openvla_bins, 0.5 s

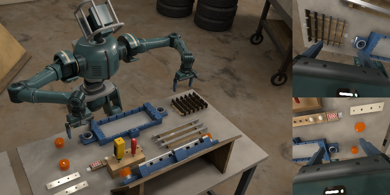R -328 169 1528, -6 79 62, -80 34 -50, 110. L 227 -64 1912, -6 79 61, -85 28 -45, 110. Base. Camera 1296, 7 -79 -61

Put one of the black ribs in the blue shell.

128 128 128 128 128 128 255 127 153 148 128 127 127 127 128 128 128
